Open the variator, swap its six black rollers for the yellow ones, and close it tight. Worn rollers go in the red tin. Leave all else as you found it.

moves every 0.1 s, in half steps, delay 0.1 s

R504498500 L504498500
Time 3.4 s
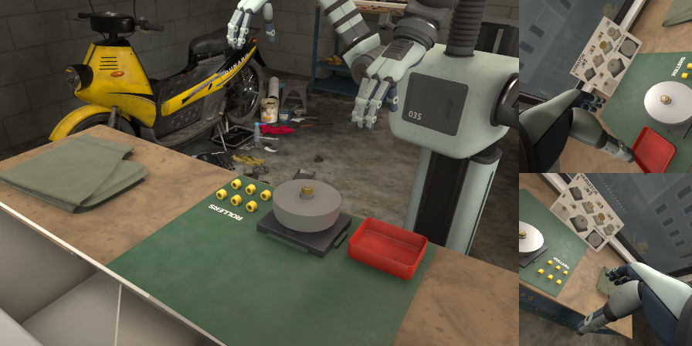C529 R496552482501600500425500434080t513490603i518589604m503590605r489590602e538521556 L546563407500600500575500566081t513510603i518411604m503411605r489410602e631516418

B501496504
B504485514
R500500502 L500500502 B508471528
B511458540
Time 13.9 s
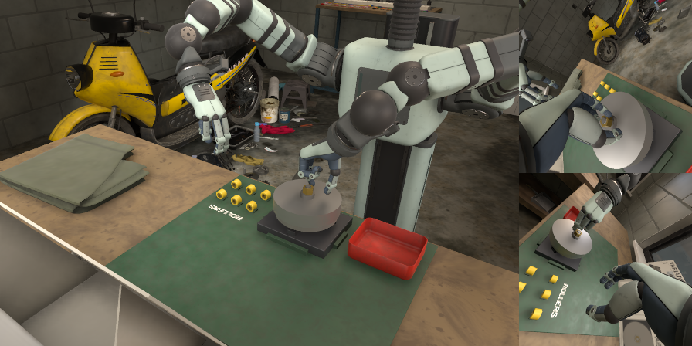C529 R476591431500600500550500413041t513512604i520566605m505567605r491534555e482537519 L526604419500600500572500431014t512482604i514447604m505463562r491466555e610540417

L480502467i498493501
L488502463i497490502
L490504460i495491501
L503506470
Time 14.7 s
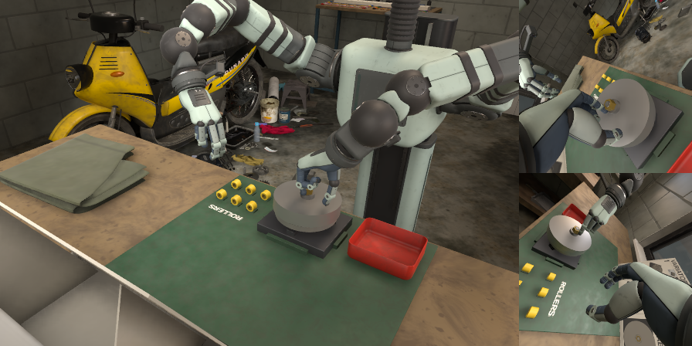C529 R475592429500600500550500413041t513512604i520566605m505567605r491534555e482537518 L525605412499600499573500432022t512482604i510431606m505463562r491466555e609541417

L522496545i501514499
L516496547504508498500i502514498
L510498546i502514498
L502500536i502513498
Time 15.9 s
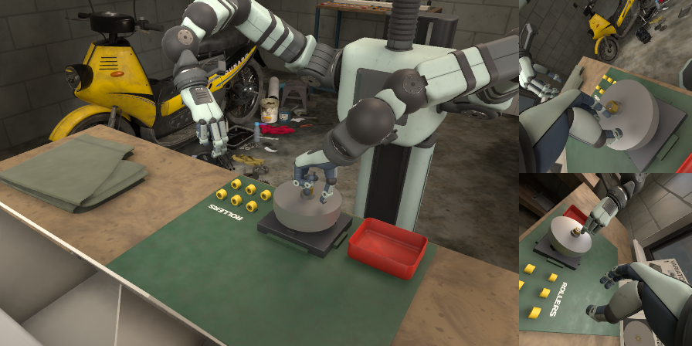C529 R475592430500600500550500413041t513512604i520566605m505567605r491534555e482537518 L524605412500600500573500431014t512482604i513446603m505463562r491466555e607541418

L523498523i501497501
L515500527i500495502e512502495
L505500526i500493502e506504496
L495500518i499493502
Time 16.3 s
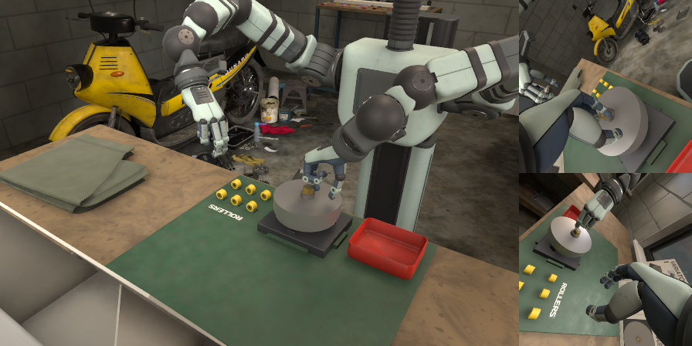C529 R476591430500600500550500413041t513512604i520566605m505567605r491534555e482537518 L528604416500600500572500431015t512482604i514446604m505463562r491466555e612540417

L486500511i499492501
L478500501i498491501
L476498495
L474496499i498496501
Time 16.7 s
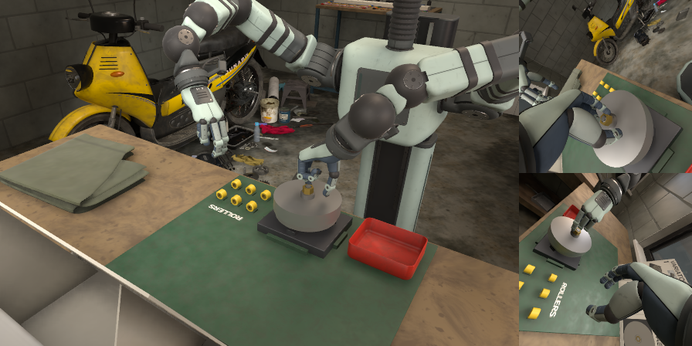C529 R476591430500600500550500413041t513512604i520566605m505567605r491534555e482538518 L525605418500600500572500431018t512482604i514438605m505463562r491466555e610541417

L478498507
L488498511i500502500
Li500504499
hold
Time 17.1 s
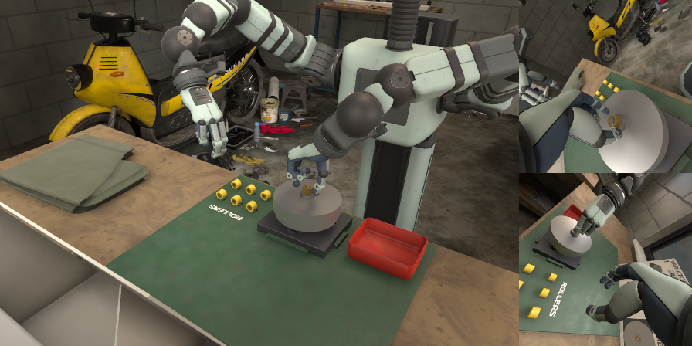C529 R475592430500600500550500413041t513512604i520566605m505567605r491534555e482537518 L521604419500600500572500431019t512482604i512436606m505463562r491466555e606541418

hold
L514502491i500501500
L521502483
L515502477
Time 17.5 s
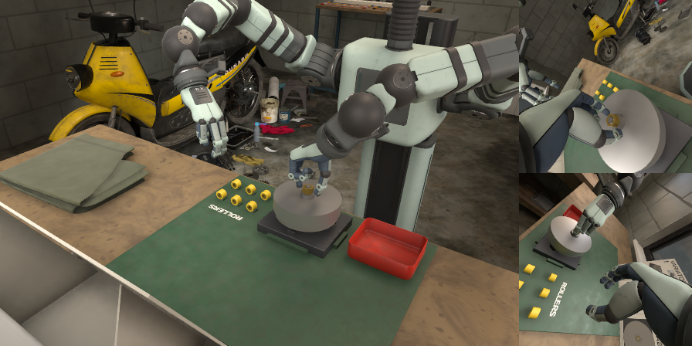C529 R475592430500600500550500413041t513512604i520566605m505567605r491534555e482537518 L523605418500600500572500431018t512482604i512439605m505463562r491466555e606541418

L501500476
L501500476
L507500480i501506499
L520500491i501507499
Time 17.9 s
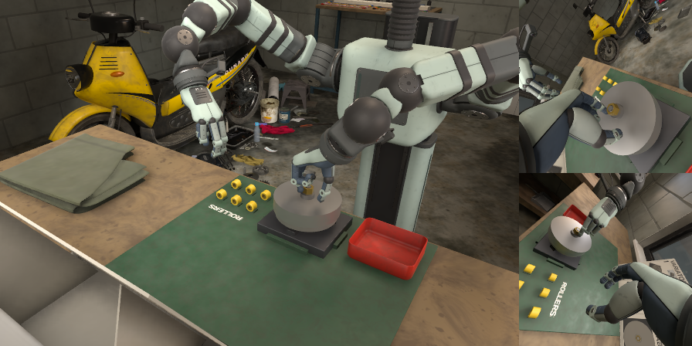C529 R475592430500600500550500413041t513512604i520566605m505567605r491534555e482537518 L523605413500600500572500431019t512482604i512437605m505463562r491466555e606542417

L524498503
L527496515
L527498525
L520500531i501499501
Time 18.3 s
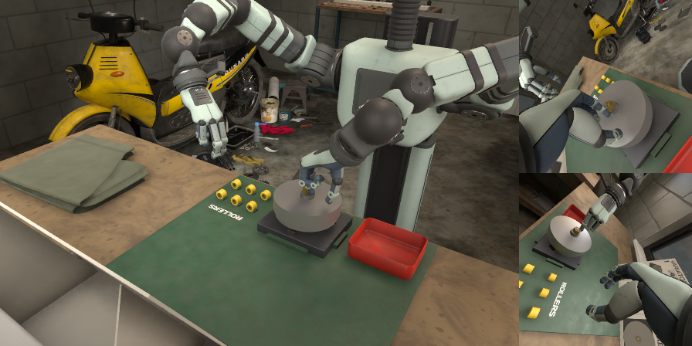C529 R475592430500600500550500413041t513512604i520566605m505567605r491534555e482537518 L527605413500600500573500432015t512482604i513445604m505463562r491466555e610541417

L507500530i500496501
L493500522i500495501
L484500511
L478498499i499496500
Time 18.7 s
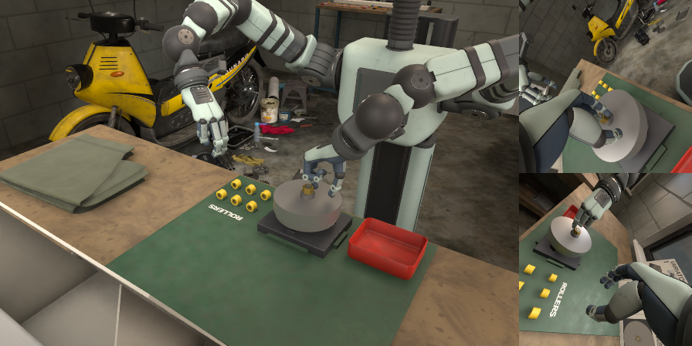C529 R475591430500600500550500413041t513512604i520566605m505567605r491534555e482537518 L528605418500600500572500431016t512482604i514443605m505463562r491466555e612540417

L476498491i498495501
L477498479i498495501
L483500471i498499500
L497500470
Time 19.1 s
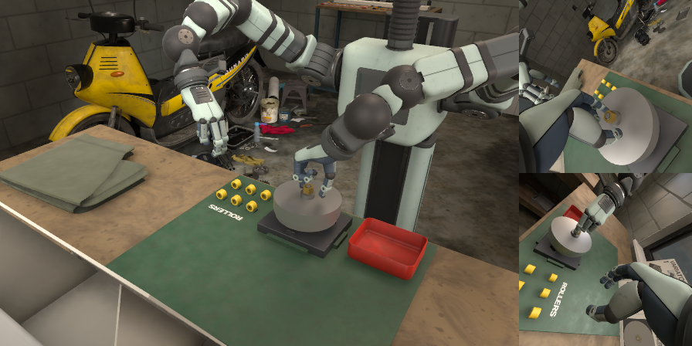C529 R475591430500600500550500413041t513512604i520566605m505567605r491534555e482538518 L523604416500600500572500430020t512482604i513434606m505463562r491466555e607541418

L511500479i499505499
L520498493i500503500
L524496505
L527498515i501503500
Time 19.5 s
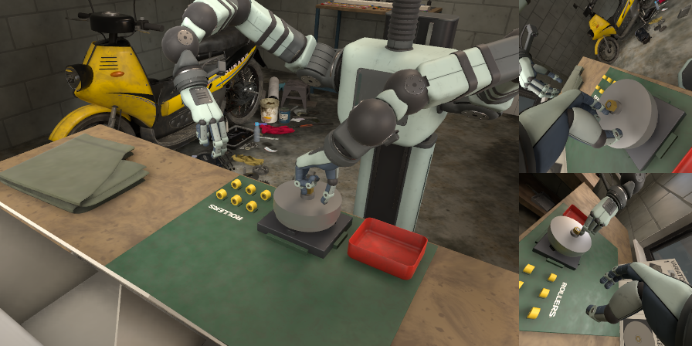C529 R475592430500600500550500413041t513512604i520566605m505567605r491534555e482537518 L525605412499600500573500431019t512482604i511436606m505463562r491466555e607541417

L527498525i501504499
L522500535i501501500e514502495
L510500534
L493500524i500494501
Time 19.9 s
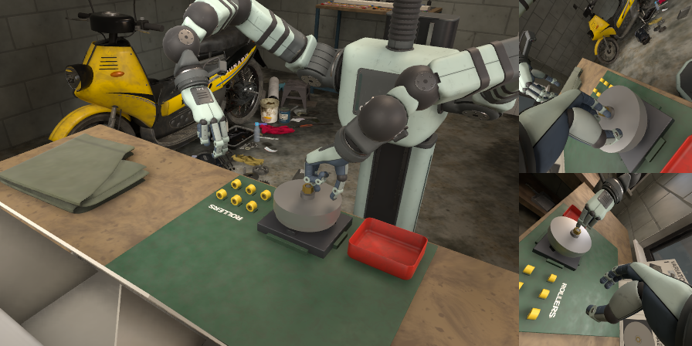C529 R476591430500600500550500413041t513512604i520566605m505567605r491534555e482537518 L529604416499600500573500431016t512482604i513444605m505463562r491466555e612540417

L482500511
L478500499
L477500489
L479500479i498497500
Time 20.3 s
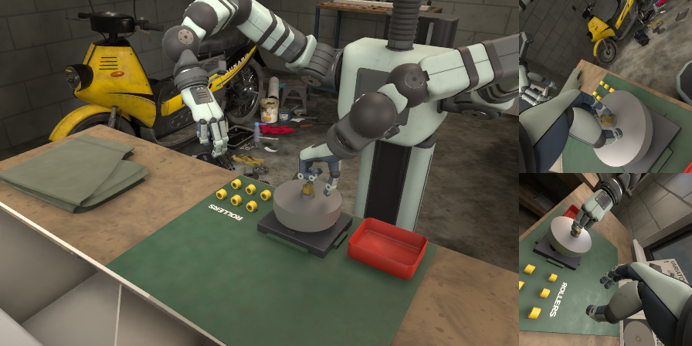C529 R476591430500600500550500413041t513512604i520566605m505567605r491534555e482538518 L526604418500600500572500430018t512482604i514440605m505463562r491466555e610541417

L485500471i498500500
L497500472i498504500
L509498480i499505500
L520496491i500503500
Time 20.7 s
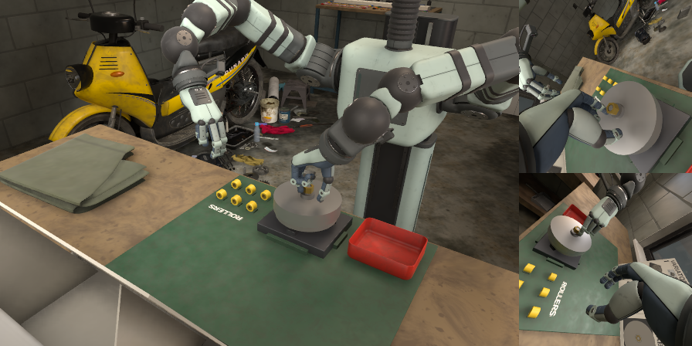C529 R475592430500600500550500413041t513512604i520566605m505567605r491534555e482538518 L523605413500600500572500431019t512482604i512437606m505463562r491466555e606542418

L524496503i501502500
L527500515
L525500525
L522500533i501500500
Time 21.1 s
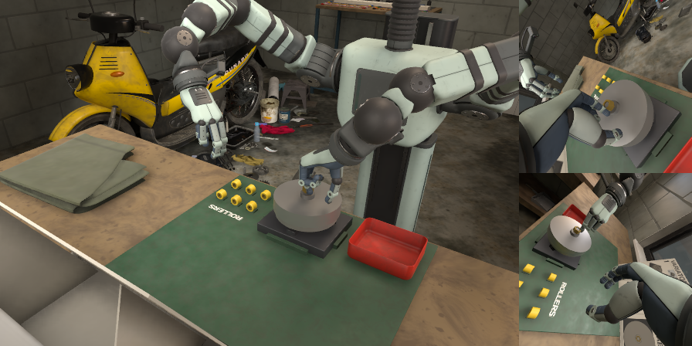C529 R475592430500600500550500413041t513512604i520566605m505567605r491534555e482537518 L527604412499600500573500432016t512482604i512443605m505463562r491466555e610541417

L510500534i500495500
L493500524i500494500
L482500511i500496500
L478500499
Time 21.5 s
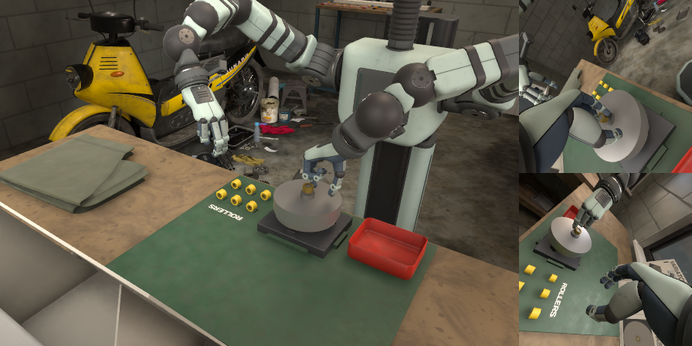C529 R476591430500600500550500413041t513512604i520566605m505567605r491534555e482537518 L528604418500600500572500431017t512482604i513442604m505463562r491466555e612540417

L477500489
L479500479i498497501
L485500473
L497500472i498504500
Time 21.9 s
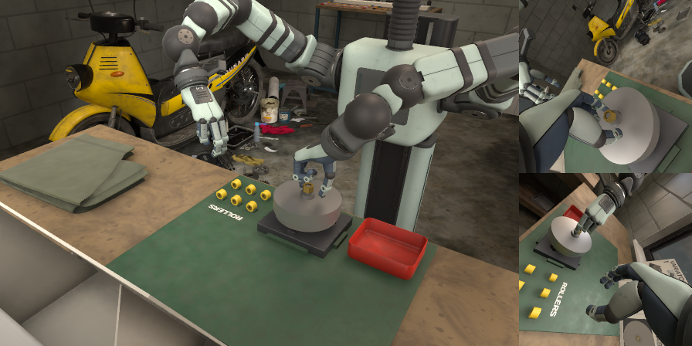C529 R475591430500600500550500413041t513512604i520566605m505567605r491534555e482538518 L523604416500600500572500431020t512482604i513434606m505463562r491466555e607541418

L509498480i499506500
L520498491i500503500
L524496503
L527498515
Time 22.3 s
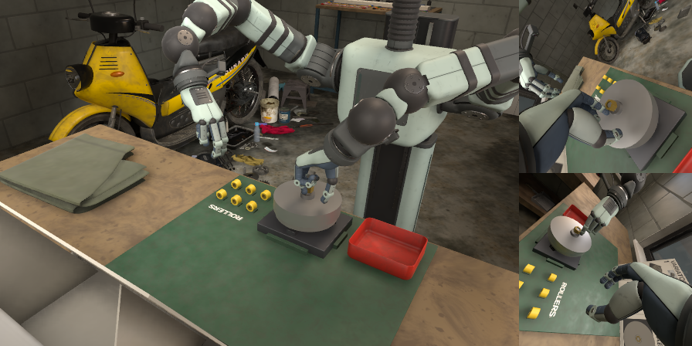C529 R475592430500600500550500413041t513512604i520566605m505567605r491534555e482537518 L525604412500600500573500431019t512482604i511437606m505463562r491466555e607541417

L527498525i501503499
L522500533
L510500534
L493500524i500494501
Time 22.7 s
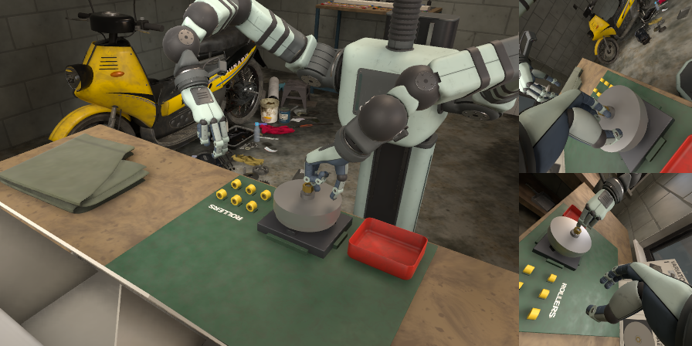C529 R476591430500600500550500413041t513512604i520566605m505567605r491534555e482537518 L529604416500600500573500431015t512482604i513445604m505463562r491466555e612540417

L482500511i500496501
L478500499
L476500493
L474498497i498497500
